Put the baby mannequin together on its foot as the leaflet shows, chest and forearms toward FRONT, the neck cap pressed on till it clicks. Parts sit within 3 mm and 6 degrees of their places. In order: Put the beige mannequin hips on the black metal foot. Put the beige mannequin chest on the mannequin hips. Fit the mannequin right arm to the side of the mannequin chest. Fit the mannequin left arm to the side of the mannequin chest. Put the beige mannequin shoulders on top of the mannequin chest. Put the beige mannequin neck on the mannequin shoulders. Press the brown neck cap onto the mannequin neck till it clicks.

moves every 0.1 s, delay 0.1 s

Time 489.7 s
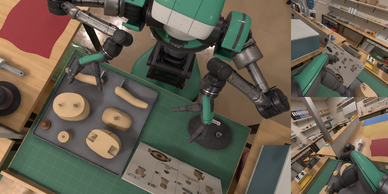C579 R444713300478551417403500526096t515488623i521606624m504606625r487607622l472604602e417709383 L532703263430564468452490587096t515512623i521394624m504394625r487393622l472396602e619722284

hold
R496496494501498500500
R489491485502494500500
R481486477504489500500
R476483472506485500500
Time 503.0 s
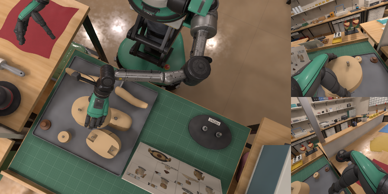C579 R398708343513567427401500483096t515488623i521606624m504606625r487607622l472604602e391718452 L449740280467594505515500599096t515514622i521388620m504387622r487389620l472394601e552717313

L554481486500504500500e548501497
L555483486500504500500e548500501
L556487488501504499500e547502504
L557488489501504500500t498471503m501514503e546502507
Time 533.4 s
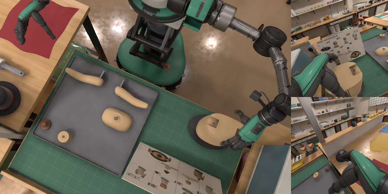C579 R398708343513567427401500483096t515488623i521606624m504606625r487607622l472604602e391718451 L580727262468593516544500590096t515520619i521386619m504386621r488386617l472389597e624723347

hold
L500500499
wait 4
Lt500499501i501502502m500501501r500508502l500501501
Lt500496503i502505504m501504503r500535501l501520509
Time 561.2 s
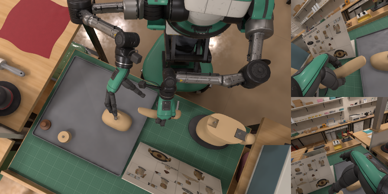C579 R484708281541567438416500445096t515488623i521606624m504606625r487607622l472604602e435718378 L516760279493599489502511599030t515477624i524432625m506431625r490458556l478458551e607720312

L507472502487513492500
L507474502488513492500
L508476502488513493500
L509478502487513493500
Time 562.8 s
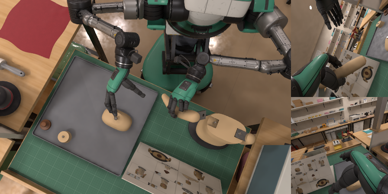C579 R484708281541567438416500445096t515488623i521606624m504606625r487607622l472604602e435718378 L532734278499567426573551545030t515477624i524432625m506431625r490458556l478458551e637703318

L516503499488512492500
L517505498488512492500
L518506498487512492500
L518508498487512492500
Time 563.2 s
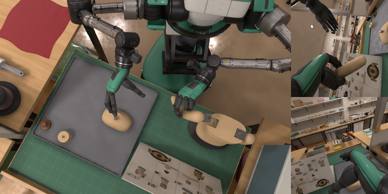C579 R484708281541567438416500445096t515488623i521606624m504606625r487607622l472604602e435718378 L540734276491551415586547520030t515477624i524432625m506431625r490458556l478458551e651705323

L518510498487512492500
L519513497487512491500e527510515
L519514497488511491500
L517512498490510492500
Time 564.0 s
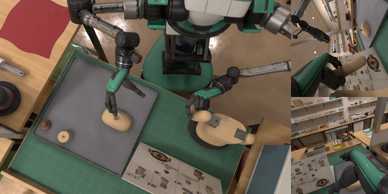C579 R484708281541567438416500445096t515488623i521606624m504606625r487607622l472604602e435718378 L551742274475528407594530484030t515477624i524432625m506431625r490458556l478458551e667713332

hold
hold
hold
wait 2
L500499500
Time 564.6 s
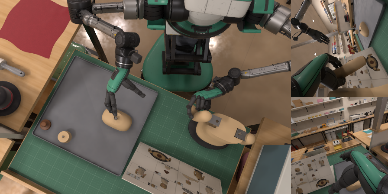C579 R484708281541567438416500445096t515488623i521606624m504606625r487607622l472604602e435718378 L552742274474527407594528482030t515477624i524432625m506431625r490458556l478458551e668714333

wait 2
L501503500501500500500
L502507500502501500500
L503509500
L503508499500500499500
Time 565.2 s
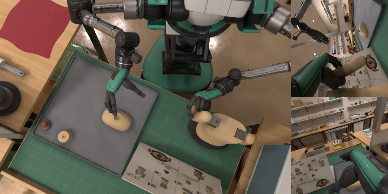C579 R484708281541567438416500445096t515488623i521606624m504606625r487607622l472604602e435718378 L553745274473529408594528481030t515477624i524432625m506431625r490458556l478458551e669715333

L502507500
L501506500
L500507500499500499500
L500508500
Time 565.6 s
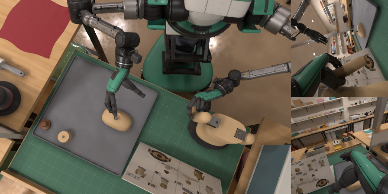C579 R484708281541567438416500445096t515488623i521606624m504606625r487607622l472604602e435718378 L553747274474528408594528481030t515477624i524432625m506431625r490458556l478458551e669717333

L500509500
L500510500500500499500
L500511500e499503498
L500511500500500499500e499503498
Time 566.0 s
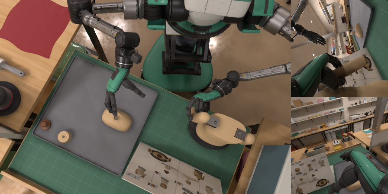C579 R484708281541567438416500445096t515488623i521606624m504606625r487607622l472604602e435718378 L553751274474528408595526481030t514477624i524432625m506431625r490458556l478458551e669719332

Le500501499
L501503500
hold
hold
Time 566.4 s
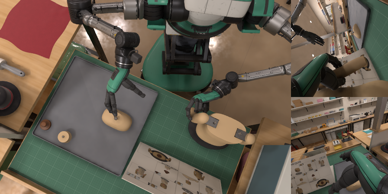C579 R484708281541567438416500445096t515488623i521606624m504606625r487607622l472604602e435718378 L553754274474528408595525481030t514477624i524432625m506431625r490458556l478458551e668720331

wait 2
L500499501500502500500
L501499502500503500500t502474492i498514496m500512495r500499500
Lt500491498i499505499m500504499
Lt500501500i500499500m500499500r500501500
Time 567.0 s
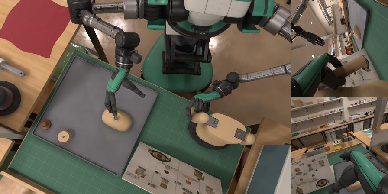C579 R484708281541567438416500445096t515488623i521606624m504606625r487607622l472604602e435718378 L553754274472528408594525479031t514477624i524432625m506431625r490457556l478458551e669720332

Lt500501500r500501500
L500500500t500501500i500498500m500498500
Lt500501500i500498500m500498500
Lt500505500i500494500m500494500r500500501l500501501
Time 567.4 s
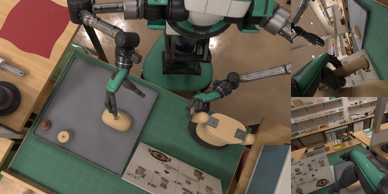C579 R484708281541567438416500445096t515488623i521606624m504606625r487607622l472604602e435718378 L553754274472528408594525479036t514480624i524430626m506429625r490458556l478458551e669720332

Lt500506500i500493500m500494500r500502503
Lr500501506l501502505
Lt501501500r500501504l501501504
Lr500500503l501502504
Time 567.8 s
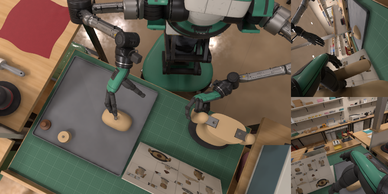C579 R484708281541567438416500445096t515488623i521606624m504606625r487607622l472604602e435718378 L553754274472528408594525479047t515485624i524423626m506423625r491460560l479460554e669721332

Lt500499500r500500502l500500504
Ll500500504
Lt500498500r499500502
Lr499500502
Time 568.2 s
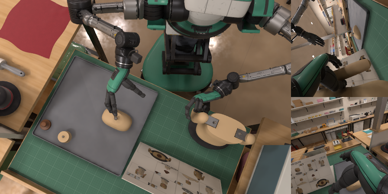C579 R484708281541567438416500445096t515488623i521606624m504606625r487607622l472604602e435718378 L553754274472528408594525479047t515485625i524423626m506422625r491460563l479461559e669720332

Lr500500502
Lr500500502
R499501500 L501499502
R496511500502497502500 L506497511
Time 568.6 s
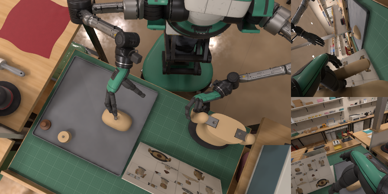C579 R484708281541567438416500445096t515488623i521606624m504606625r487607622l472604602e435718378 L553754274472528408594525479046t515484625i524423626m506422625r490460565l479461560e669720332

R493524499504495505500 L510493520
R488537498506492508500 L505477521501496503500
R485546497508490509500 L497460514502493505500e496477501
R483551495509488510500 L489450503503491507500e488467494
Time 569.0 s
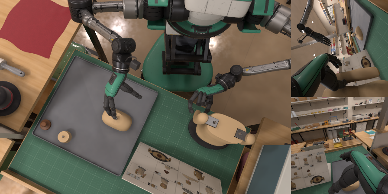C579 R481719280540574446421497438096t515488623i521606624m504606625r487607622l472604602e435721382 L556748281474528408594528482046t515483625i524423626m506422625r490460566l479461560e673719336

R483553494509488510500e499506509 L486448494504490507500e481464491
R484552495509488510500e500506510 L488445489504489508500e480465493
R485553496509489510500 L493446487504489508500e482469497
R485552495508489511500 L503446486504489508500e491473505
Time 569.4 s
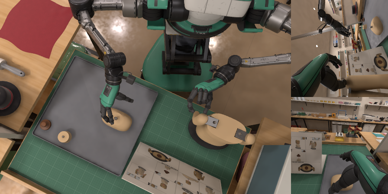C579 R474742279536586463433496425096t515488623i521606624m504606625r487607622l472604602e434725387 L552727278484531406592538497046t515483625i524423626m506422625r490460566l479461560e666705334

R486552495508489511500 L513448485503490507500e500476513
R487553496509488510500 L528456488503492505500
R488552496508489510500 L540465492502495503500
R490546497507490509500 L550477498500499501500
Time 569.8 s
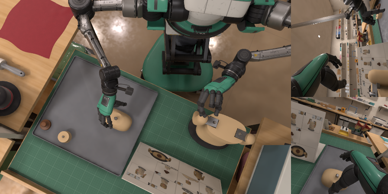C579 R467767277526595482449497414096t515488623i521606624m504606625r487607622l472604602e434726386 L562706273494535407588546511046t515483625i524423626m506422625r490460566l479461560e669696342

R493538498506492508500 L554489503499501499500
R495527499504494506500 L556498509499503498500
R497518499503497504500 L554503513498505497500
R498508500 L549506516498506496500
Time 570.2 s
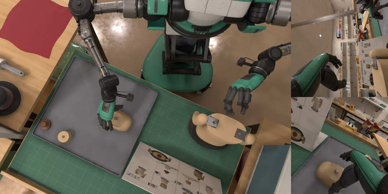C579 R464779277519598491457499410096t515488623i521606624m504606625r487607622l472604602e434727383 L584703276491533406590544507046t515483625i524423626m506422625r490460566l479461560e685708361

L545508517498506495500
L541509518498506495500
L538510518498506495500
L537511519498506495500
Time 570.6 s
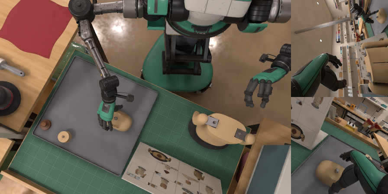C579 R464780277518598491457500410096t515488623i521606624m504606625r487607622l472604602e434727383 L599706282486531406592539499046t515483625i524423626m506422625r490460566l479461560e691722375

L540513522498507494500
L543515527498509493500e491544543
L539514528497510493500e488539538
R500500500 L533512525497509494500
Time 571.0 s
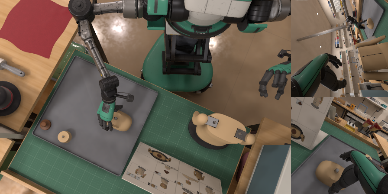C579 R464780277518598491457500410096t515488623i521606624m504606625r487607622l472604602e434727383 L616711292478529407594532487046t515483625i524423626m506422625r490460566l479461560e689741392

R500500500500499500500 L523509518499506495500
L516507512500504496500e494508513
L508504507e498500509
L503502503e500497505
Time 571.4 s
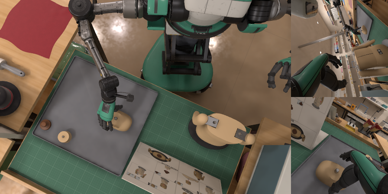C579 R464780277519598491458500409096t515488623i521606624m504606625r487607622l472604602e434727383 L624714299472527408594526479046t515483625i524423626m506422625r490460566l479461560e685751401

Le500499500
hold
L500500500500501500500
hold
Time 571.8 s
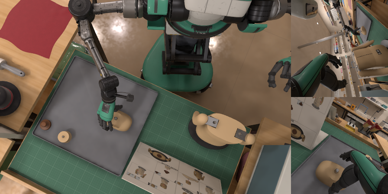C579 R464780277518598491458499409096t515488623i521606624m504606625r487607622l472604602e434727383 L624715299472528408594525478046t515483625i524423626m506422625r490460566l479461560e685751402

R500500500
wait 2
R500505500
R500510499500501500500
R501516499
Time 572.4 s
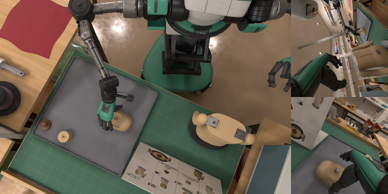C579 R464781277518598491458499409096t515488623i521606624m504606625r487607622l472604602e434727383 L624715300471528408594525478046t515483625i524423626m506422625r490460566l479461560e685751402

R502519499
R502519499
R501516499
R501512500
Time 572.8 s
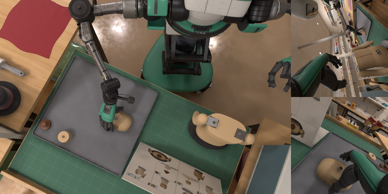C579 R465789276518598491457500410096t515488623i521606624m504606625r487607622l472604602e435727380 L624715299471528408594525478046t515483625i524423626m506422625r490460566l479461560e685751402

R501509500
R500505500
hold
hold
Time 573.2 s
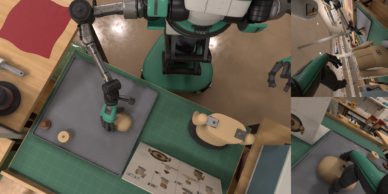C579 R465792276518598491457500410096t515488623i521606624m504606625r487607622l472604602e435728380 L624715299471528408594525478046t515483625i524423626m506422625r490460566l479461560e685751402

Rt500502501i500498501m500497500r500497500l500498501
Rt500504501i500495501m500495500r500495500l500497502
Rt500504501m500495500r500495500
Rt500506501i500494500m500495500r500495500
Rt500506500i500495500m500495500r500495500l500497502
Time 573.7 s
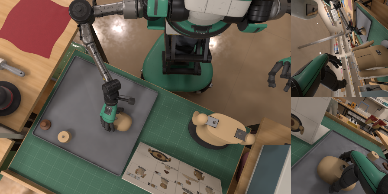C579 R465792276518598491457499410095t515492624i521601625m504602625r488602622l472602604e435728380 L624715299471528408594525478046t515483625i524423626m506422625r490460566l479461560e685751402

Rt500505500i500495500m500495500r500495500l500496502
Rt500504500i500495500m500495500r500495500
Ri500495500m500495500r500495500
Ri500499500m500499500r500494500l501497501
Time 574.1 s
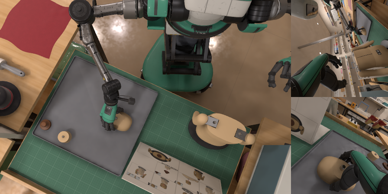C579 R465792276518598491457499410084t515497624i521595625m504596625r488596622l472598606e435728380 L624715299471528408594525478046t515483625i524423626m506422625r490460566l479461560e685751402

Rt500517501i500494501m500498500r500496500l501494502
Rt500531500i500487501m500495500
Rt501540498i500482501m500491500r500496500
Ri500481501r500495501
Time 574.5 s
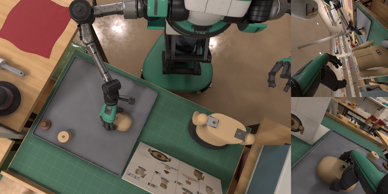C579 R465792276518598491457499410081t516498624i521594625m504595625r487594621l473593607e435728380 L624715299471528408594525478046t515483625i524423626m506422625r490460566l479461560e685751402

Rt501538497i499480500m500489500r500494501l500499501
R500500500t500537497i499479500
R500499500r501495500
R500495500
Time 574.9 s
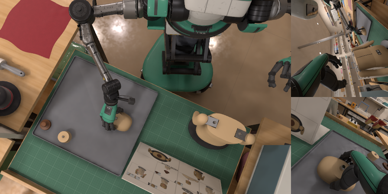C579 R465792276518598491457500410080t516500625i521594625m504595625r487595622l473592608e435728380 L624715299471528408594525478046t515483625i524423626m506422625r490460566l479461560e685751402

R500490500
R500481500
R500474500
R500474500
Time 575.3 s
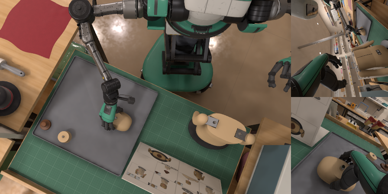C579 R465787276518598491457499410080t516500625i521594625m504595625r487595621l473591609e435727381 L624715299471528408594525478046t515483625i524423626m506422625r490460566l479461560e685751402

R500479500
R500487500
hold
hold
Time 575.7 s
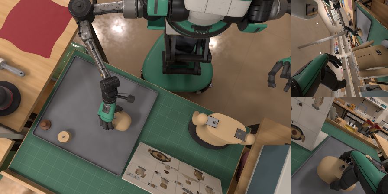C579 R465779276518598491457499410080t516500625i521594625m504595625r487595621l473591609e434726382 L624715299471528408594525478046t515483625i524423626m506422625r490460566l479461560e685751402

hold
R508492501
R517483502
R528471502501499500500
R535464503t499537496i500480500r500494501
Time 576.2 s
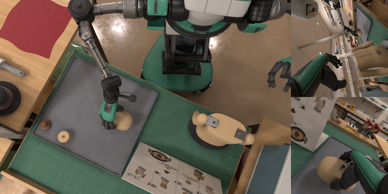C579 R469775276518598491457500410080t516500625i521594625m504595625r487595621l473591609e435726380 L624715299471528408594525478046t515483625i524423626m506422625r490460566l479461560e685751402

R539461504
R540461504501499500500
R541462504e505486474
R541462504501499499500e507483473
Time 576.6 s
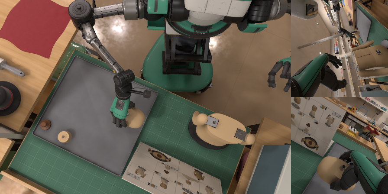C579 R483761278519598492458500409080t515500624i521594625m504595625r487595622l473591609e436724374 L624715299471528408594525478046t515483625i524423626m506422625r490460566l479461560e685751402

R541463504e510481471
R542465504e514482469
R544465503501499500500e516478468
R544467503
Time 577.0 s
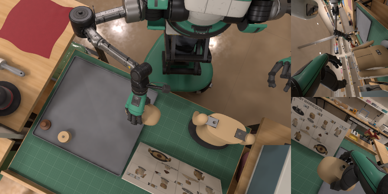C579 R502745279519598493459502409080t515500624i521594625m504596625r487595622l473591609e441714359 L624715299471528408594525478046t515483625i524423626m506422625r490460566l479461560e685751402

R545467503501499499500
R546469503
R547471501
R548473499
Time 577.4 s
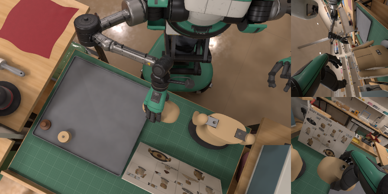C579 R519733280520598494460503409080t514500624i521594625m504596625r487595622l473591609e448707349 L624715299471528408594525478046t515483625i524423626m506422625r490460566l479461560e685751402

R550475497e537476471
R551478496e540476474
R552482493500500499500e542478477
R552486490
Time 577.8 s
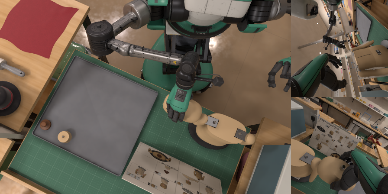C579 R542722279520598494460503409080t514500624i521594625m504596625r487595622l473591609e468695334 L624715299471528408594525478046t515483625i524423626m506422625r490460566l479461560e685751402

R552491486499500499500
R551495482
R549501478498500499500t501537497m501489499r501495500
R547505475e546498487
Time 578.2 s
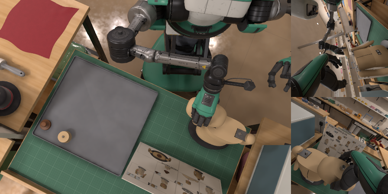C579 R560719274521598494460503409080t514500624i521594625m504596625r487595622l473591609e483692328 L624715299471528408594525478046t515483625i524423626m506422625r490460566l479461560e685751402

R538508476498500499500
R529508479498500499500
R518507484
R511505489
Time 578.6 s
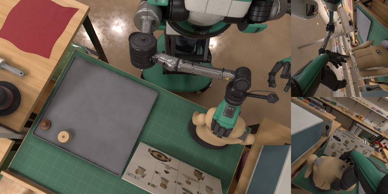C579 R577721264521597493459502409080t515500624i521594625m504595625r488595622l473591609e500692323 L625715299471528408594525478046t515483625i524423626m506422625r490460566l479461560e685751402

R505503495
hold
R500499500499500500500
R499499500
